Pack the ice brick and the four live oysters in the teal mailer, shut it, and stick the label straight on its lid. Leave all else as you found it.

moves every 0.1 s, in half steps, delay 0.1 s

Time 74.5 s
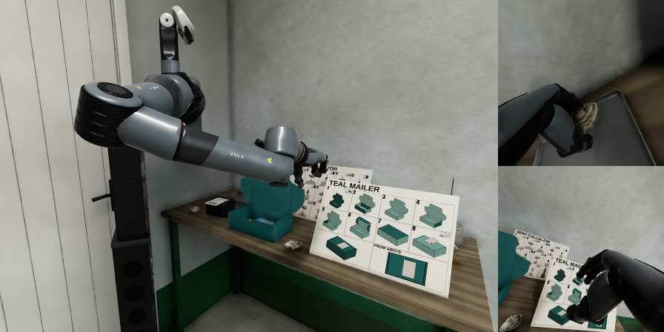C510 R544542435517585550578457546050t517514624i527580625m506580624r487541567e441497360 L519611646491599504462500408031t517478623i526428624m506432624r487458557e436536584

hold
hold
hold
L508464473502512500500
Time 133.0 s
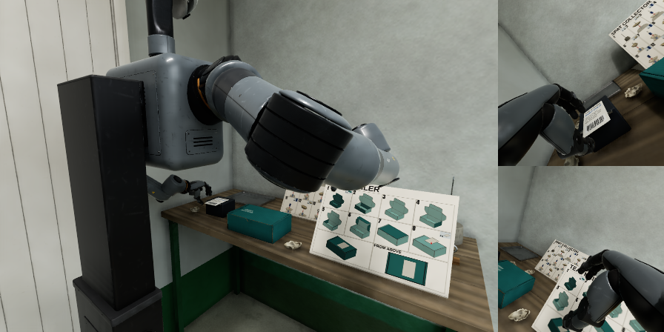C510 R565541436489585551543458580076t517500624i528593625m506593625r487540566e513505320 L444595562527585546457553427046t517484624i526422625m506422624r487460567e352521490

L519528524500502500500
L529540539
L531536543499502499500
L528522540
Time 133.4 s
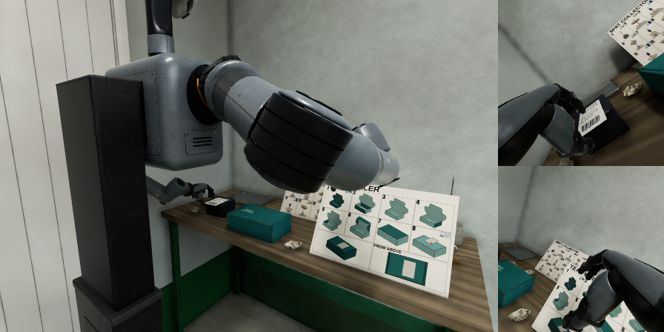C510 R565541435489585551543458580076t517500624i528593625m506593625r487540566e513505320 L448600567527585546456553428046t517484624i526422625m506422624r487460567e357526491

L522506535
L515494525i500501500
L506482511
L501478501t500495500i500504500m500504500
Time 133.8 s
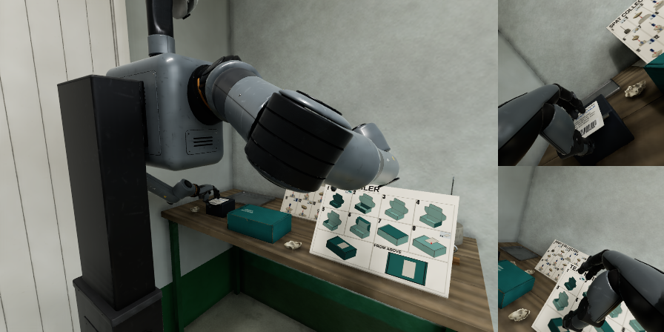C510 R565541435489585551543458580076t517500624i528593625m506593625r487540566e513505320 L453602574528585545456553428046t517484624i526422625m506422624r487460567e364530495

L497488497i500505500m500505500
L496496496t500491500i499509500m500508500
L497498494t500496500i500505500m500505500
L497500494t500493500i499508500m500507500
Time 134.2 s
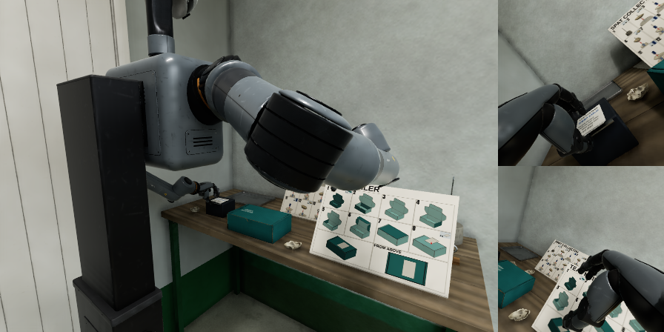C510 R565541435489585551543458580076t517500624i528593625m506593625r487540566e513505320 L453599574528585545456553428036t517479624i526428625m506427624r487460567e362529495

L496502493t500490500m500510500
L496502493i499505500m500505500e494494503
Lt500496500i500505500m500505500
Li500502500m500501500
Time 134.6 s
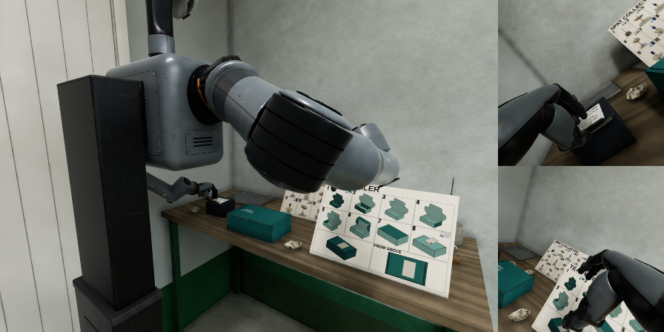C510 R565541435489585551543458580076t517500624i528593625m506593625r487540566e513505320 L452599573528585545456553428017t517470624i525435625m506437624r487460567e361528494

Lt500496499i500504499m500504499r500500498
Lt500497500i500504500m500503500r500499500
Lt500496500i500505500m500504500r500500501
Lt500497500i500504500m500504500r500500501
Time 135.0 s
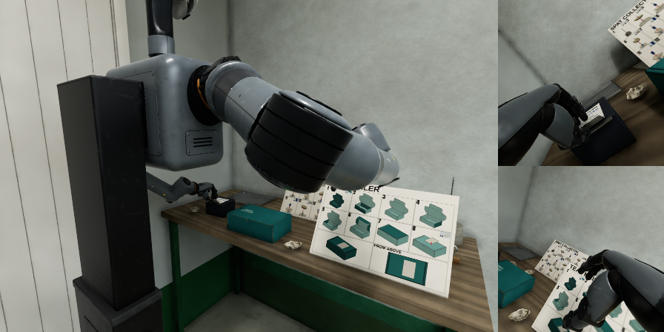C510 R565541435489585551543458580076t517500624i528593625m506593625r487540566e513505320 L452599573528585545456553428010t517466623i525440624m506440624r487460566e361528495

Lt500496500i499505500m500505500
Lt500496500i500505500m500504500
Lt500496500i500505500m500504500
Lt500496500m500504500
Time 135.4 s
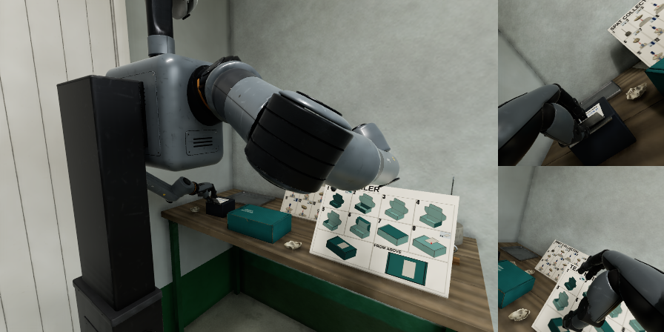C510 R565541435489585551543458580076t517500624i528593625m506593625r487540566e513505320 L452599573528585545456553428001t517463624i524445625m506445624r487460567e361528495

Lt500499500m500501500
L500500500t501495499i500503499m500501499r500500499
Lt501493497i500504498m500502498r500500497
Lt501492497i500505498m500504498
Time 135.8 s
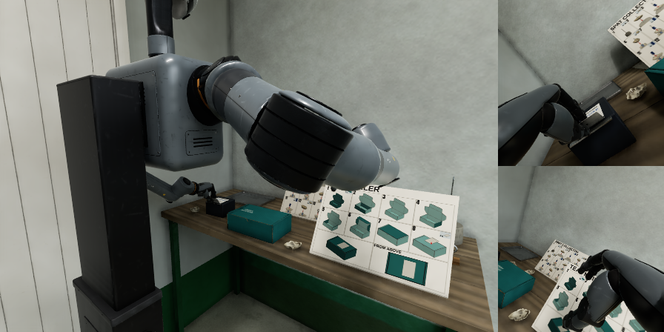C510 R565541435489585551543458580076t517500624i528593625m506593625r487540566e513505320 L452599573528585545456553428000t517462624i524447625m506446625r487460567e361528495

L503492503r500500497
L506474508r500500497
L509456517m500503499r500500497
L513448524r500500497
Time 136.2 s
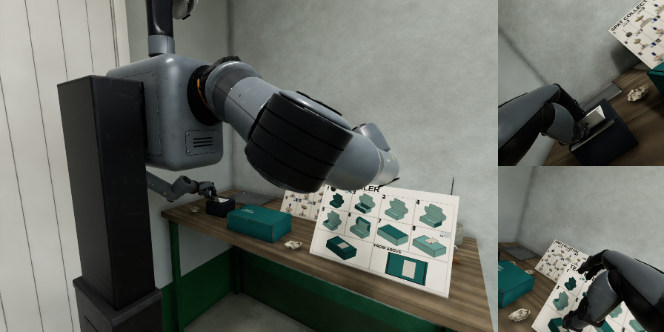C510 R565541435489585551543458580076t517500624i528593625m506593625r487540566e513505320 L453597574528585545456553428000t517461623i524447625m506447624r487460563e361527495

L518444531r500500497
L521436533r500499498e502466532
L523428525e500458535
L530418503503502500500e495456528
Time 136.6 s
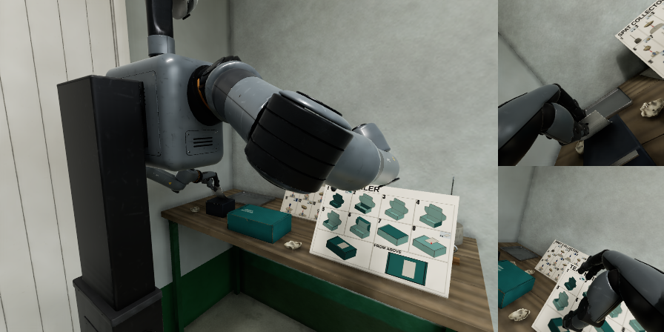C510 R565541435489585551543458580076t517500624i528593625m506593625r487540566e513505320 L456584580528585545456553428000t517461623i524448625m506447624r487459559e361522500

L546422475504504498500r500499499e499468521
L571448443506504497500e515500514
L591474421507504496500e533534506
L598490411507504496500e544552500
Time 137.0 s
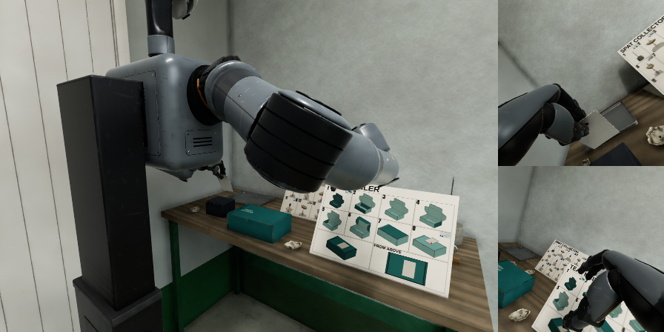C510 R565541435489585551543458580076t517500624i528593625m506593625r487540566e513505320 L467569575530583547455555430000t517461623i524448625m506447624r487458558e361516505

L597498410506504497500e552560497
L594502407506504497500e559562493
L592502406504504498500e568560490
L592504406501504499500e573558487
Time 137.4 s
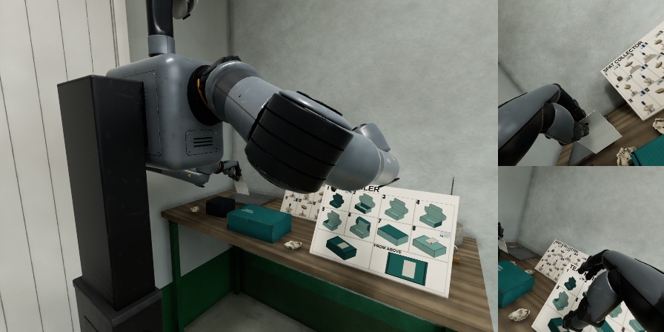C510 R565541435489585551543458580076t517500624i528593625m506593625r487540566e513505320 L488568555534580550455560434000t517461623i524448625m506447624r487458558e373529505

L592506406501504499500e579556484
L594508407501504499500e584550478
L579506423501504499500e573538478
L541502459
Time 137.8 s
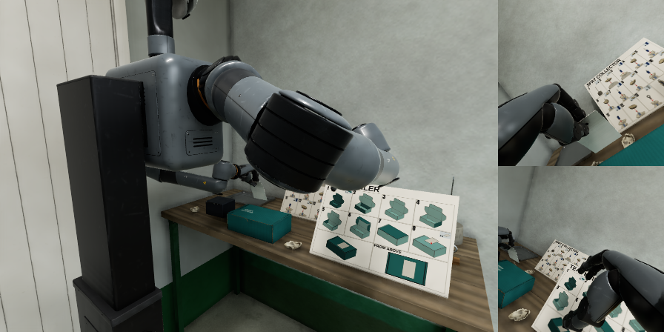C510 R565541435489585551543458580076t517500624i528593625m506593625r487540566e513505320 L509569534536579550454561436000t517461623i524448625m506447624r487458558e390541501

L510502490
hold
hold
hold
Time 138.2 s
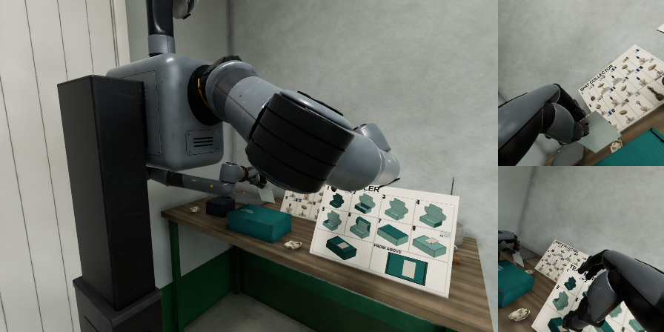C510 R565541435489585551543458580076t517500624i528593625m506593625r487540566e513505320 L514569528536579550453562437000t517461623i524448625m506447624r487458558e396544499

L504524501
L508550500499500499500t500495499
L503554497t500496499i500503499m500502499r500500501
L496546493r500500502
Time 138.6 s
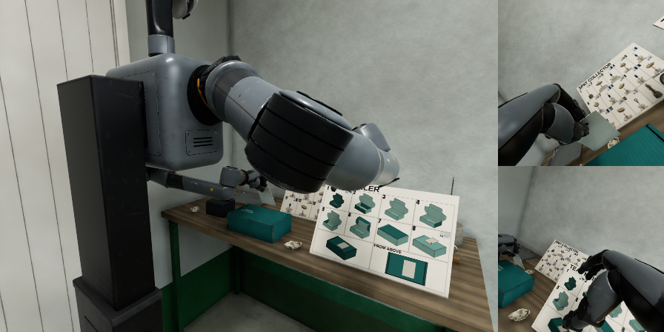C510 R565541435489585551543458580076t517500624i528593625m506593625r487540566e513505320 L515575528537579550453562437000t517461623i524448625m506447624r487458558e397545498

L491540489496500502500t500497499m500501499r500501503e498502496
L488538486493500504500i500502499
L487538485489500509500m500501500r500501502
L488538483483500512500r500500502
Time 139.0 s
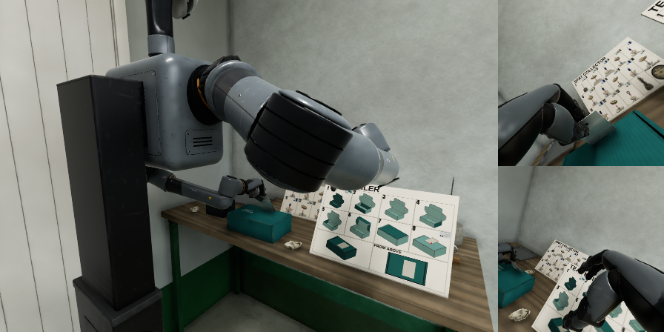C510 R565541435489585551543458580076t517500624i528593625m506593625r487540566e513505320 L514584526536580548453559435000t517462624i524448625m506447624r487459561e396546496

L491538486481500515500
R500500500 L493536490479500516500i500502500
L496532496476500519500t501497499r500500501
L500526500475500518500
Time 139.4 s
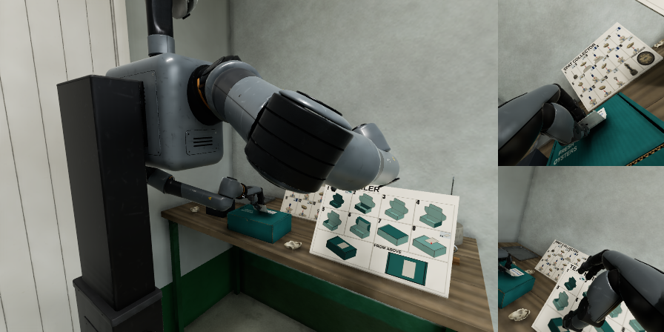C510 R565541435489585551543458580076t517500624i528593625m506593625r487540566e513505320 L511593523527590536447544428000t516462624i524448625m506447625r487459563e396547494

L501514501485500510500
L500504500
hold
hold
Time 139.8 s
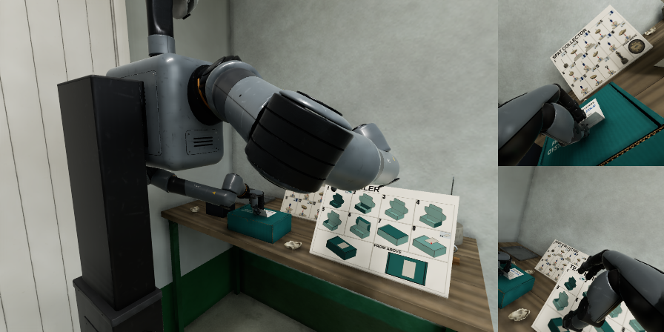C510 R565541435489585551543458580076t517500624i528593625m506593625r487540566e513505320 L511597522519595525444531423000t517462624i524448625m506447625r487459563e398547495

hold
L503502503494500506500t500498500e506494511
L504506504489500509500t500499500i500501500
L503506506489500509500t500501500i500499500m500499500
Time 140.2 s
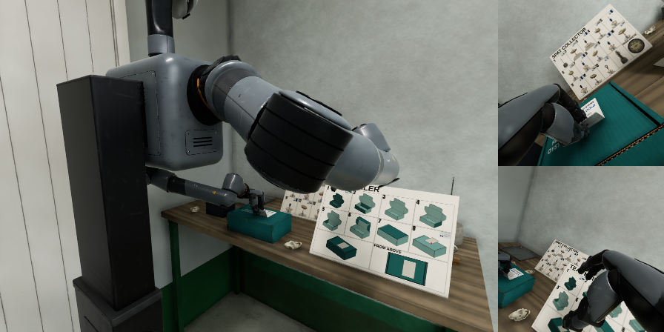C510 R565541435489585551543458580076t517500624i528593625m506593625r487540566e513505320 L511598522517596523444529423000t517462624i524448625m506447625r487459563e399546496

L502508504488500510500t500501500
L503508506483500512500m500499500
L503508508481500515500
L505510510478502518500t500505500i500497500m500497500
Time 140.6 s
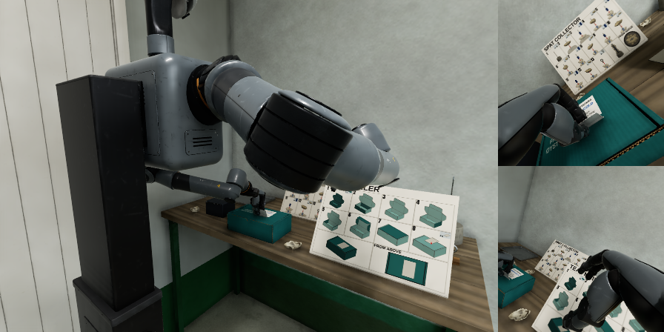C510 R565541435489585551543458580076t517500624i528593625m506593625r487540566e513505320 L511598523510599513442517421000t516462623i524447625m506446625r487459563e402545498

L505510510475502518500i500496500m500497500
L504510507474500519500t500511500i501488500m500492500r500500501
L504510507476500519500t501507501i500495500m500497500r500501502
L500506503486500512500t501511500i501493500m500493500r500501502
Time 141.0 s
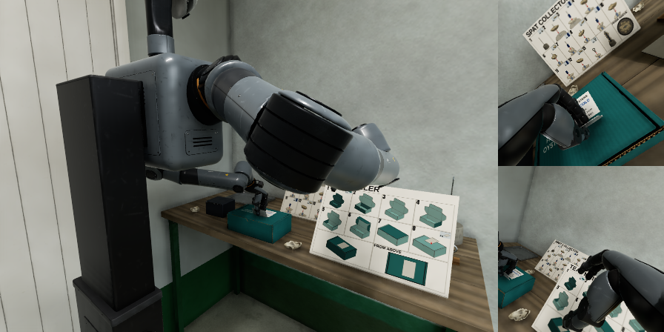C510 R565541435489585551543458580076t517500624i528593625m506593625r487540566e513505320 L512599523497600495440495420009t516467623i524442625m506442625r487459563e408543501

L496502496t501506500i500497500m500496500r500500502
L494502492t501511499i501490500m500491500
L493500490t500507499i501492500m500496500r500500501
L491500489500500500500t500512499i501485500m500490500e492498503
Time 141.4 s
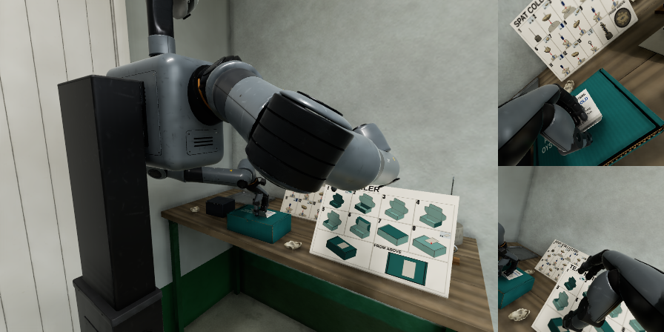C510 R565542436489585551543458580076t517500624i528593625m506593625r487540566e513505320 L512600523492599489441487421022t517475623i525438624m506436624r487459566e410543502

L493500490501500499500t500505500i501491500m500494500
L496500493t500504501i501488500m500491500
L497500497501500499500i501490500
L507492510508500494500t500506500i501486500m500491500
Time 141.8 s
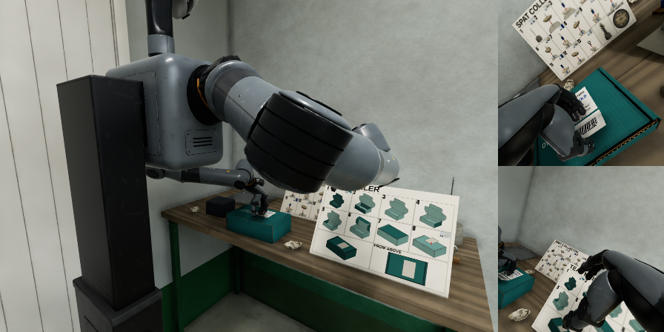C510 R565541435489585551543458580076t517500624i528593625m506593625r487540566e513505320 L510600521493599490441488420042t517485623i526425624m506427624r487460566e408543502

L516484524515500490500t500508500i502483499m500490500
L523492530515500490500t500506500i501493500
L523508530511500491500i500501501
L515518519508500494500i499506501
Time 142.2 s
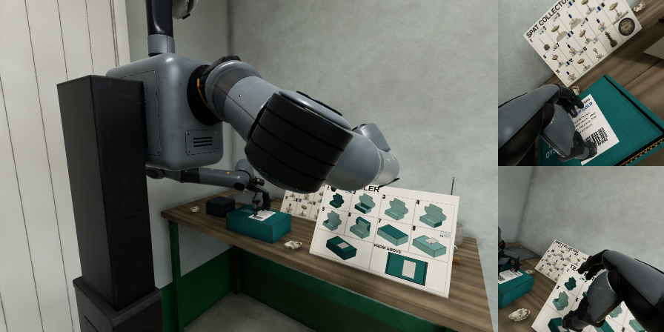C510 R565541435489585551543458580076t517500624i528593625m506593625r487540566e513505320 L513598526499600499440498420063t517492623i528408623m506416624r487460566e408543502

L504520507504500496500
L500512500
L497508497m500498501
hold
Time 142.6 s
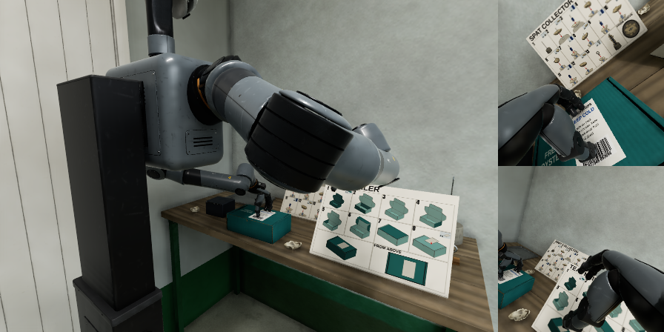C510 R565541435489585551543458580076t517500624i528593625m506593625r487540566e513505320 L516600528502600503440504420061t517492623i527414624m506415624r487460566e409543501

hold
L490468496t500503500i500498500m500497501
L476428491m500496501e468488516
L456408483t500508500i501493500m500492500e450484518
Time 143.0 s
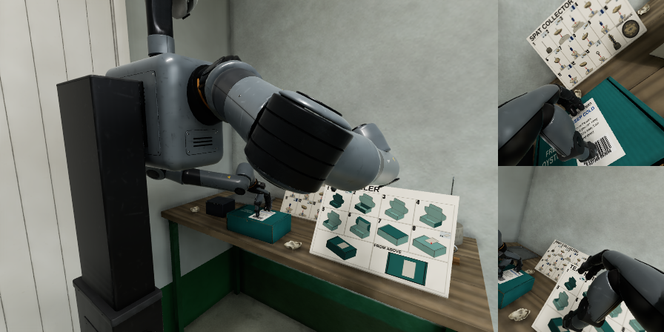C510 R565542435489585551543458580076t517500624i528593625m506593625r487540566e513505320 L515598528502600502440503420062t517493623i527414624m506413625r487460566e408543501

L434408471t500502500i500498500m500499499e437486512
L426410468t500506500i501494500m500495499e434484506
L431418471t500508500i501492500m500492500
L459448483
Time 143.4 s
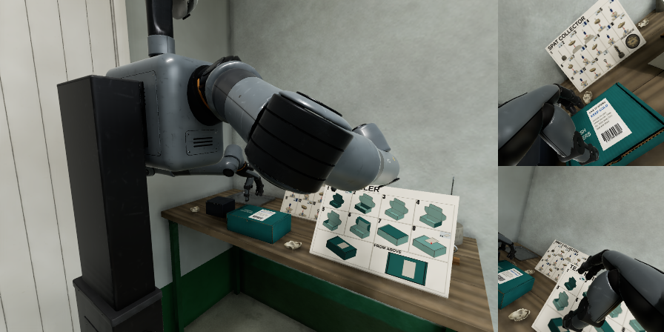C510 R565541435489585551543458580076t517500624i528593625m506593625r487540566e513505320 L502578523503600503440504420072t517498623i528409625m506409624r487460566e395540504

L487482493m500495500
hold
hold
hold
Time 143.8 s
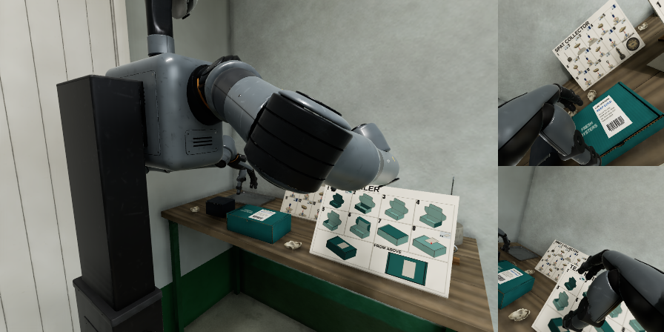C510 R565541435489585551543458580076t517500624i528593625m506593625r487540566e513505320 L497571520503600502440503420088t517506623i528401625m506401625r487460566e391538504

hold
hold
hold
hold
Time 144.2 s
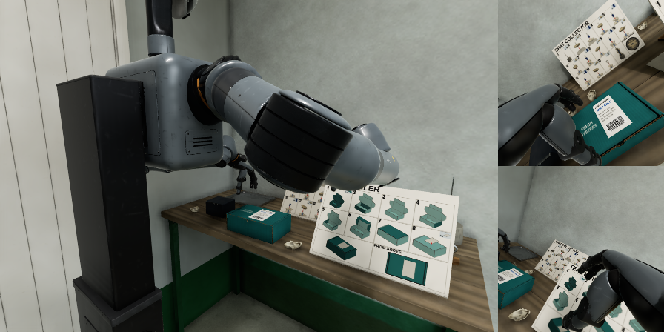C510 R565541435489585551543458580076t517500624i528593625m506593625r487540566e513505320 L497571520502600502440503420088t517506623i528401625m506401624r487460566e391538504

hold
hold
hold
hold
